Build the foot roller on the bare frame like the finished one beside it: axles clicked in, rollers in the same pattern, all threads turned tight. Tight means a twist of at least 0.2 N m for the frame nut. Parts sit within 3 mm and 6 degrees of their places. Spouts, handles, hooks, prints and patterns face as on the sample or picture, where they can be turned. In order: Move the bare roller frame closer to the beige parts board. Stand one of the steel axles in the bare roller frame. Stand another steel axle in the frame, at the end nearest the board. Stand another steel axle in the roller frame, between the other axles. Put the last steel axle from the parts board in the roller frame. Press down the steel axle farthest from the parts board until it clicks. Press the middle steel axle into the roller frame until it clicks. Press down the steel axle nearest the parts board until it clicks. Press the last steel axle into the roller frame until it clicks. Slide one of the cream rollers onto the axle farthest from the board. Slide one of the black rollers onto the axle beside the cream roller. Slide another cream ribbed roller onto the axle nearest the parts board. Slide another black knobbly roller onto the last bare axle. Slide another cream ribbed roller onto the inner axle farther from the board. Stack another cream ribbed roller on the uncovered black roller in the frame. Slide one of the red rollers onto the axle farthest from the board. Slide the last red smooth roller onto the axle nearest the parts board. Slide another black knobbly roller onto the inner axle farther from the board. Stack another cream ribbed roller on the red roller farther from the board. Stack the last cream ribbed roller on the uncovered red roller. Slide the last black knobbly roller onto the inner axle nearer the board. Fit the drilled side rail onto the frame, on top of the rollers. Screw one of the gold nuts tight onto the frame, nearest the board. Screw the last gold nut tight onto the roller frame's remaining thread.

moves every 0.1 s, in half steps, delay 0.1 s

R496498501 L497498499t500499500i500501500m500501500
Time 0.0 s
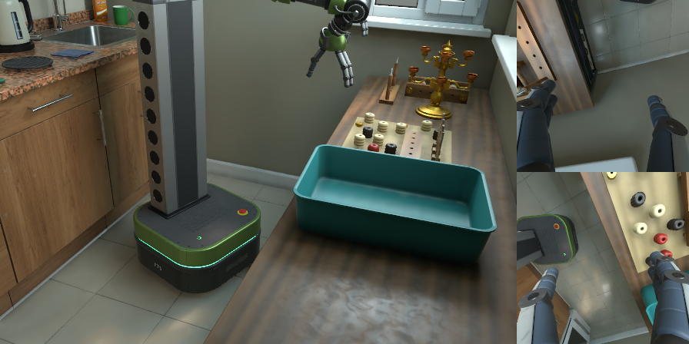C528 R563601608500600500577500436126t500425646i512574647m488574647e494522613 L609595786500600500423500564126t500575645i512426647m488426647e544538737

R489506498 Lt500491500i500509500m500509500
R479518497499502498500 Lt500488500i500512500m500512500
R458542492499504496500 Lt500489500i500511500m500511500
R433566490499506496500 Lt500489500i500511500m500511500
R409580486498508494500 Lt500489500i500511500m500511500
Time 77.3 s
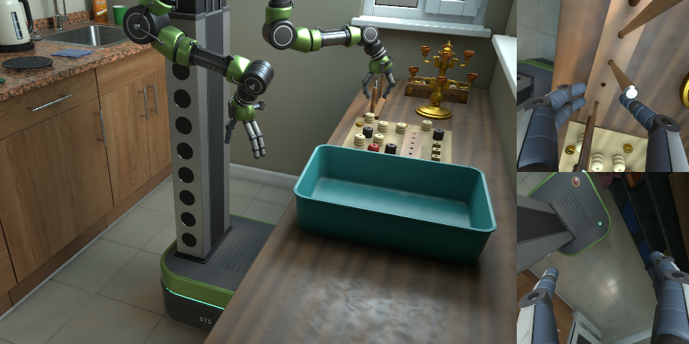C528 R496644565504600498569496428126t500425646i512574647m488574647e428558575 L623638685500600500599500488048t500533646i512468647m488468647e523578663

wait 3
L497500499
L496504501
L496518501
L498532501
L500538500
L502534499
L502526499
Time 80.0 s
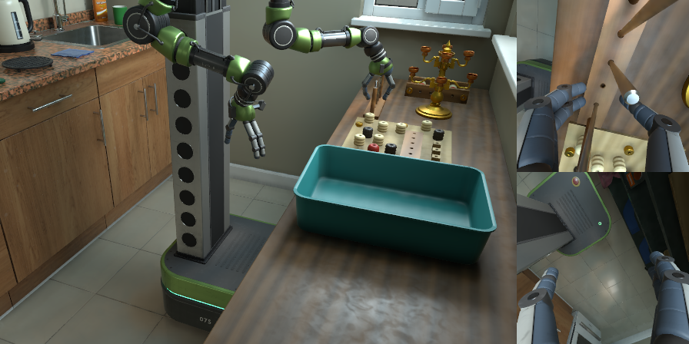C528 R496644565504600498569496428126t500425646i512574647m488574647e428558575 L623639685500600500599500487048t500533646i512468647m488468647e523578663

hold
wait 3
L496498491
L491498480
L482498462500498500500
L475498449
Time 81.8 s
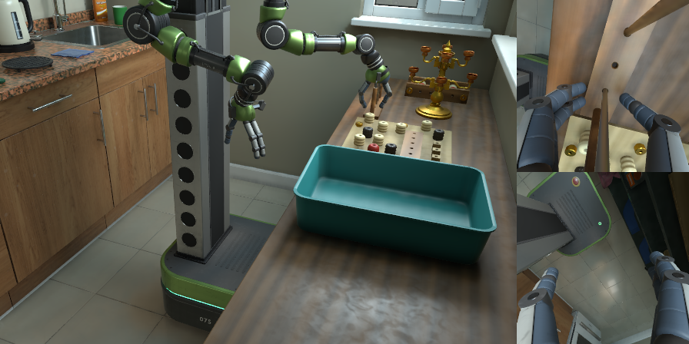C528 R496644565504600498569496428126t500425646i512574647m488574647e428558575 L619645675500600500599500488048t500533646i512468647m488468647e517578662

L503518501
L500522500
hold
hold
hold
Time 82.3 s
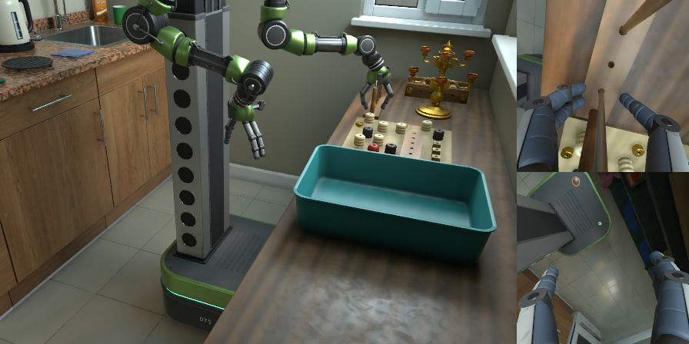C528 R496645565504600498569496428126t500425646i512574647m488574647e428558575 L620645675501600500599499488048t500533646i512468647m488468647e518578662

L496504501
L496484501
L498446501
L499404503
L498374501
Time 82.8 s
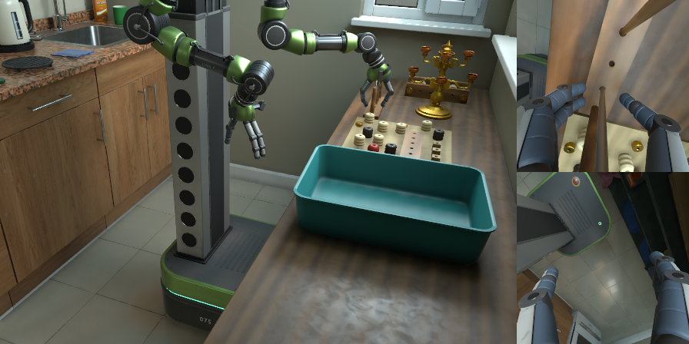C528 R496644565504600498569496428126t500425646i512574647m488574647e428558575 L620641675500600500599500488048t500533646i512468647m488468647e518578662

L497364499
L499364498
L500372500
L500398500
L500426500
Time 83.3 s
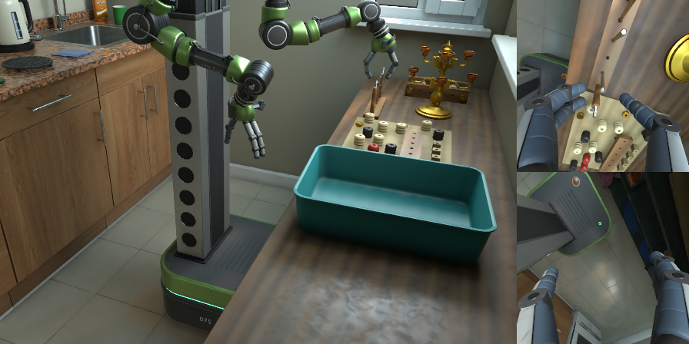C528 R496644565504600498569496428126t500425646i512574647m488574647e428558575 L620613675501600500599499488048t500533646i512468647m488468647e519578663

L499460498
hold
hold
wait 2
B500500502
B499500507
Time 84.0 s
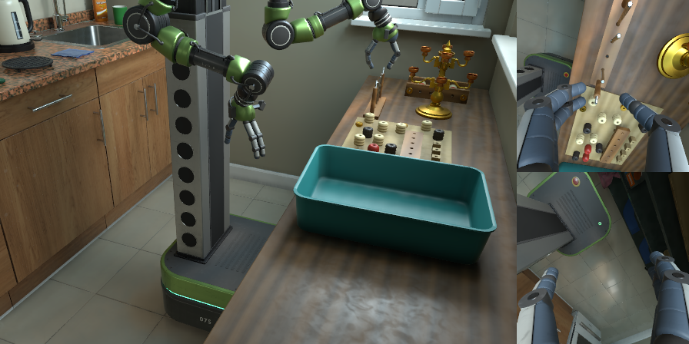C528 R496644565504600498569496428126t500425646i512574647m488574647e428558575 L620606675500600500599500488048t500533646i512468647m488468647e522578663

B497500515
B495499523
L497498502 B493499531
B491498539
B489498546
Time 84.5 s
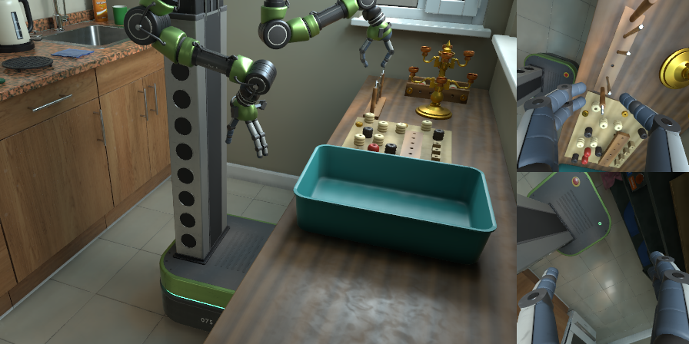C528 R498644566504600498574496432126t500425646i512574647m488574647e429558572 L615606683500600500600500494048t500533646i512468647m488468647e518578666

B488498553
B487498559
B486498566
B485497571
B484497575
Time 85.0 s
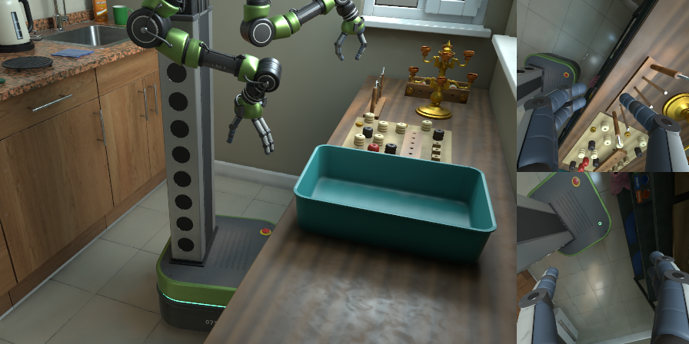C528 R501644571504600499585496448126t500425646i512574647m488574647e433558563 L593606709500600500599500514048t500533646i512468647m488468647e501578672

B483496579
B482496583
B482496586
B481496587
B481496588
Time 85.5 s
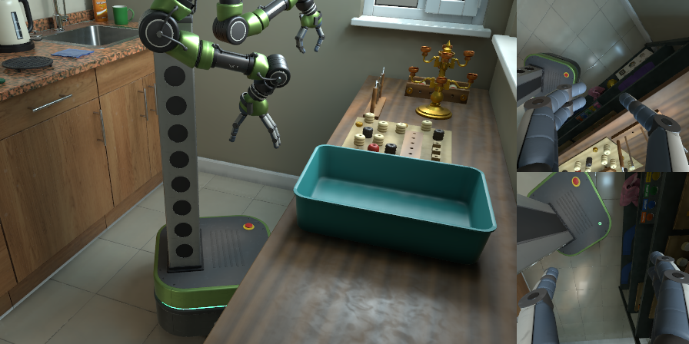C528 R505644578505600500597496474126t500425646i512574647m488574647e442558551 L554606736500600500591500541048t500533646i512468647m488468647e477578675

B481496588
B481496588
B481496587
B482497585
B483497582
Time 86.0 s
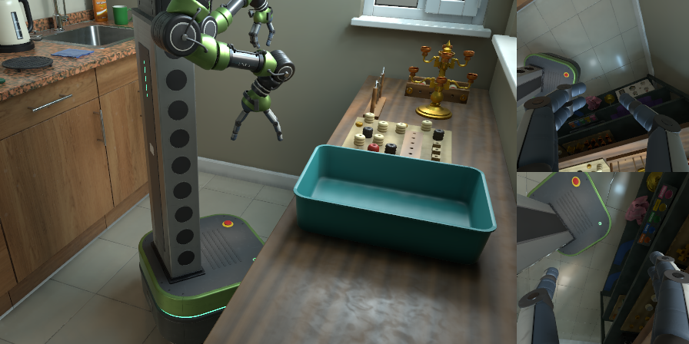C528 R507644587504600502600496506126t500425646i512574647m488574647e455558542 L504606753500600500574500568048t500533646i512468647m488468647e449578671

B483497578
B484497574
B485497569
B486497564
B487498558
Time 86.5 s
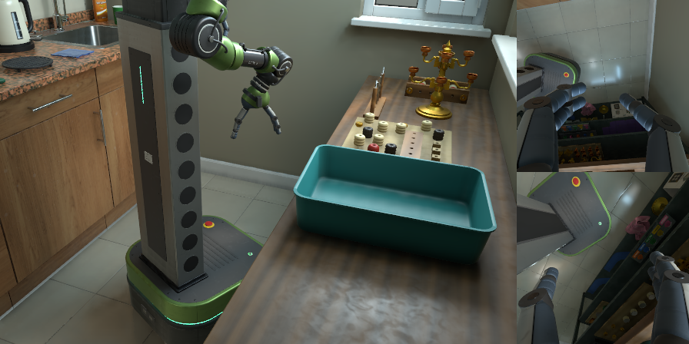C528 R506644595504600503594496533126t500425646i512574647m488574647e468558538 L458606754501600500553500585048t500533646i512468647m488468647e428578660

B489498552
B491498544
B492498537
B494499529
B495500521
